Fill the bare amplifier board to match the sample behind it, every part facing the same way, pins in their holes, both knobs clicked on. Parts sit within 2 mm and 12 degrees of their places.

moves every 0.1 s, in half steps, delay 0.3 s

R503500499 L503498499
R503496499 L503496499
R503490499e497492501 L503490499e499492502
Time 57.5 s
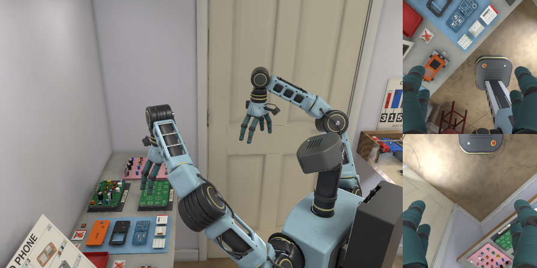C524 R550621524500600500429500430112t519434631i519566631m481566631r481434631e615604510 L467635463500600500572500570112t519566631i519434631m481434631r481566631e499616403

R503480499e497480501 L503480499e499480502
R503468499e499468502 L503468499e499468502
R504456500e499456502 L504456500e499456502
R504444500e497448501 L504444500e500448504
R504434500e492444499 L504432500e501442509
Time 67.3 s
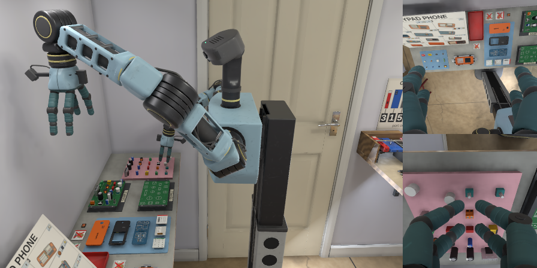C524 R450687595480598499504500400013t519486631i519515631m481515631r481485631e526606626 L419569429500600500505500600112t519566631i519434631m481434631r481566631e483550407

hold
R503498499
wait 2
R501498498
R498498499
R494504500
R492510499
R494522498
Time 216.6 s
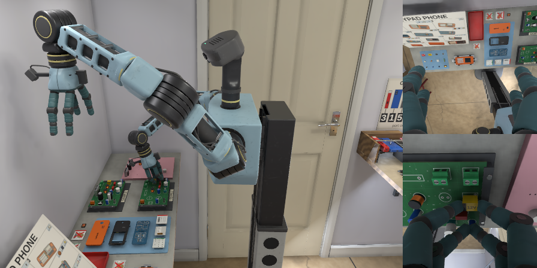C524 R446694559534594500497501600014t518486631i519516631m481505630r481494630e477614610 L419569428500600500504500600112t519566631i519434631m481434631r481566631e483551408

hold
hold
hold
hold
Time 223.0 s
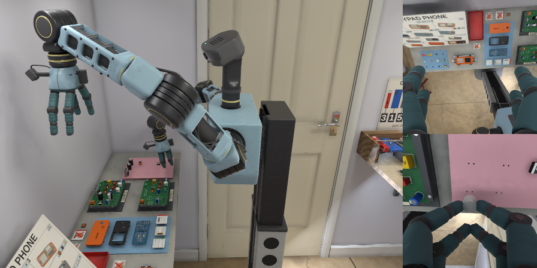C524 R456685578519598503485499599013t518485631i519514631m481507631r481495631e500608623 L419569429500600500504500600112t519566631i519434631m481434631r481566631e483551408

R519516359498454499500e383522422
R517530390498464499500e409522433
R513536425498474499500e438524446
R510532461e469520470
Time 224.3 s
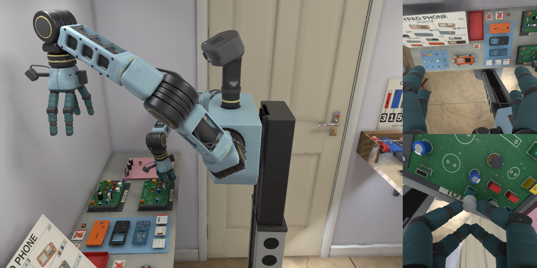C524 R460689543517598511447500585013t518485631i519514631m481507631r481495631e474614607 L419569428500600500504500600112t519566631i519434631m481434631r481566631e483551408

R504508502
R504508502498500504500
R502506501
R502506501
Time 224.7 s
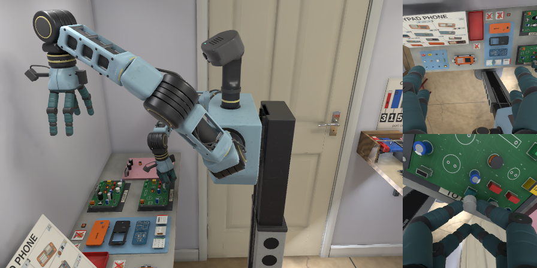C524 R460689543514599508447500585013t518485631i519514631m481507631r481495631e475614608 L419569428500600500504500600112t519566631i519434631m481434631r481566631e483551408

R502506501
R502506501
R502506501
R502508501
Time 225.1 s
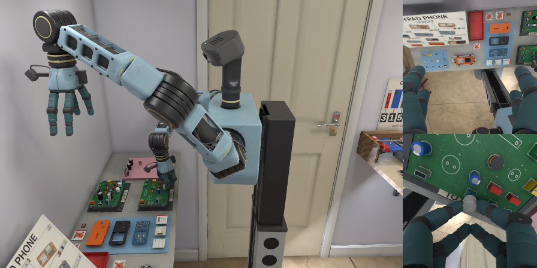C524 R460690543513599508447500585013t518485631i519514631m481507631r481495631e476615608 L419569428500600500504500600112t519566631i519434631m481434631r481566631e483551408

R502510501
R502510501
R502510501
hold
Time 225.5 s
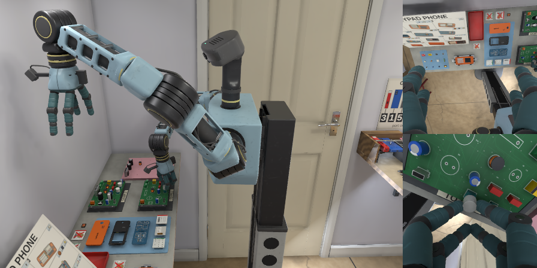C524 R460692543513599508447500585013t518485631i519514631m481507631r481495631e476615608 L419569428500600500504500600112t519566631i519434631m481434631r481566631e483551408

R503504499
hold
hold
hold
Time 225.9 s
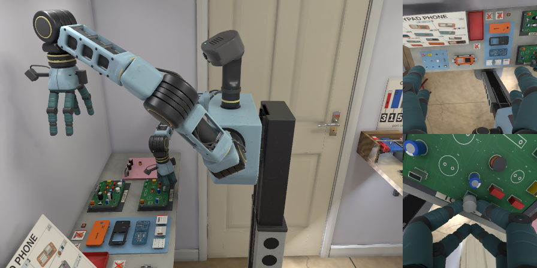C524 R460693543513599508447500585013t518485630i519514631m481507631r481495631e476616608 L419569428500600500504500600112t519566631i519434631m481434631r481566631e483551408

hold
Rt500505499i500491497m500492497r500508497
Rt500502500i500497499m500497499r500503499
R502498501t500499500i500501500m500501500r500499500
Rt500497500i500503500m500503500r500497500
Rt500495500i500505500m500505500r500495500
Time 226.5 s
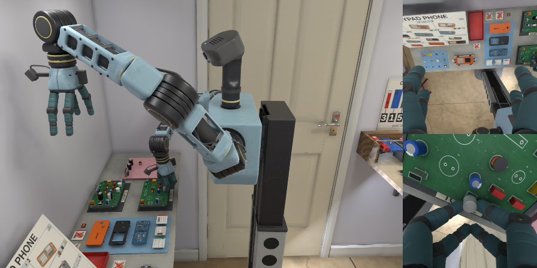C524 R460693543513599508447500585013t518485631i519514631m481507631r481495631e476616608 L419569428500600500504500600112t519566631i519434631m481434631r481566631e483551408

Rt500494500i500506500m500510500r500488500
Rt500497500i500503500
Rt500501500i500499500m500507500
Ri500499500r500496500
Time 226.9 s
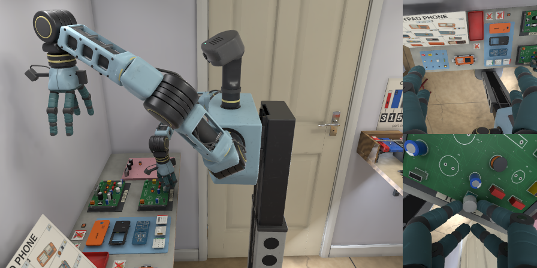C524 R460693543513599508447500585021t518481631i519518631m481511631r481491631e476616608 L419569428500600500504500600112t519566631i519434631m481434631r481566631e483551408

Ri500499500
R502498501
R500494500
R500488500
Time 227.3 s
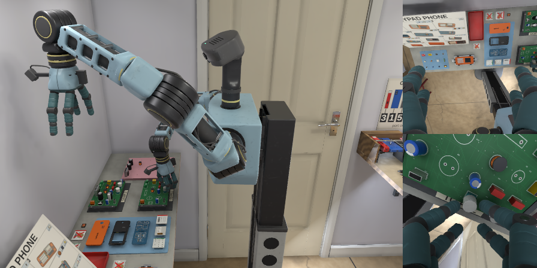C524 R460693543513599508447500585022t518481631i519519631m481519631r481481631e476616608 L419569428500600500504500600112t519566631i519434631m481434631r481566631e483551408

R498486499
R498484499
hold
hold
hold
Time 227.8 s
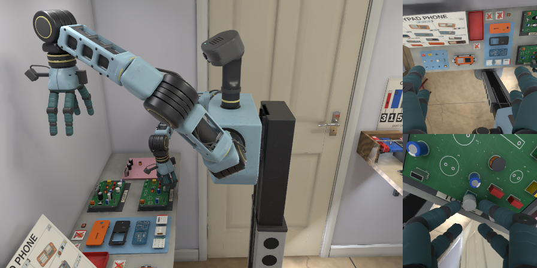C524 R460691543513599508447500585022t518481631i519519631m481519631r481481631e476615608 L419569428500600500504500600112t519566631i519434631m481434631r481566631e483551408

hold
Rt500505500i500495500m500495500r500506500
hold
Rt500505500i500495500m500495500r500506500
Rt500505500i500495500m500495500r500506500
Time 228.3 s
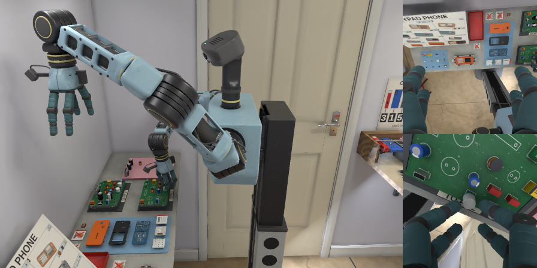C524 R460691543513599508447500585020t518482631i519519631m481518631r481482631e476615608 L419569428500600500504500600112t519566631i519434631m481434631r481566631e483551408

Rt500505500i500495500m500495500r500506500
Rt500505500i500495500m500495500r500506500
Rt500499500i500501500m500495500r500506500
Ri500501500m500495500
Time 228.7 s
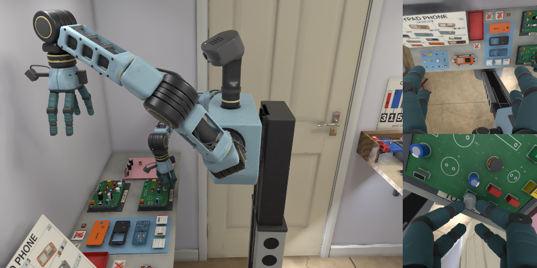C524 R460691543513599508447500585009t518488631i519513631m481512631r481490631e476615608 L419569428500600500504500600112t519566631i519434631m481434631r481566631e483551408

Rm500495500
Rt500504499i500493498m500495498r500506497
Rt500507498i500490496m500493496r500509495
Rm500493496
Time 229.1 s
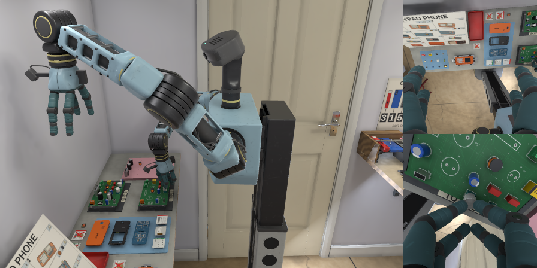C524 R460690543513599508447500585008t518489631i519513631m481508631r481494632e476615608 L419569428500600500504500600112t519566631i519434631m481434631r481566631e483551408

R504504502t500506498i500492497m500492496r500509495
R504508502i500491496m500490495r500510495
R504512502t500507498i500490496m500489495r500511495
R504516502t501508497i500488495m500488494r500513494
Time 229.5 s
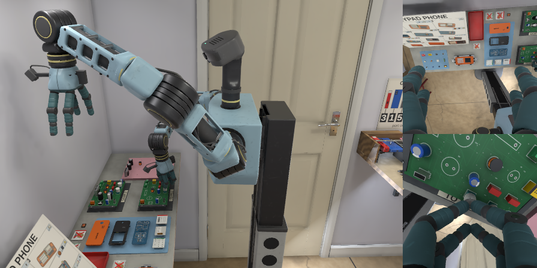C524 R460690543513599508447500585001t518492630i519509630m481507631r481495631e476615608 L419569428500600500504500600112t519566631i519434631m481434631r481566631e483551408

R504518502i500487494m500487493r500514493
Rt501509496i500486494m500486493r500515492
Rt500510495i500484493m500484492r500516491
R504508502i500483492m500483491r500517490
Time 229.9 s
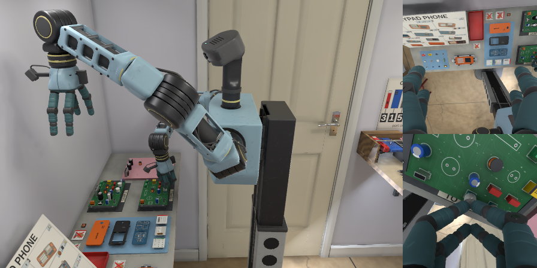C524 R460691543512599508447499585001t518492630i519509630m481507631r481496631e476615608 L419569428500600500504500600112t519566631i519434631m481434631r481566631e483551408

R502500501t501511495i500482492r500518490
Ri500481491m500481490r500519489
Rt501513494i500480490m500480489r500520488
R504500502
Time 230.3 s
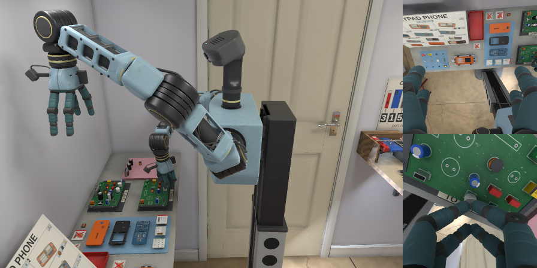C524 R460691543511599508447499585001t518492630i519509630m481507630r481496630e476615608 L419569428500600500504500600112t519566631i519434631m481434631r481566631e483551408

hold
hold
hold
R502500501
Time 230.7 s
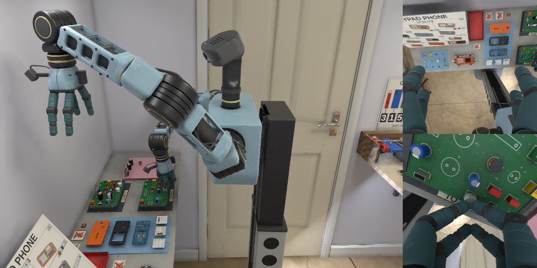C524 R460691543512599508447500585001t518492630i519509630m481506630r481496630e476615608 L419569428500600500504500600112t519566631i519434631m481434631r481566631e483551408

R502498501t500507496i500486493m500487493r500513492
Rt500497499i500499498m500501498r500498498
Rt500491501i500508501m500510501r500487501
Rt500490501i500510501m500511501r500487501
R503498499i500510502
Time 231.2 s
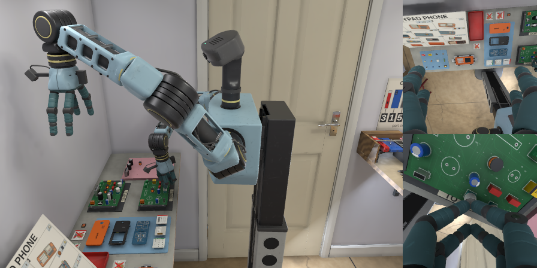C524 R460691543513599508447500585001t519492630i519509630m481507630r481496630e476615608 L419569428500600500504500600112t519566631i519434631m481434631r481566631e483551408

R503494499i500505501
R502488501
R497476507
R490468520501498498500
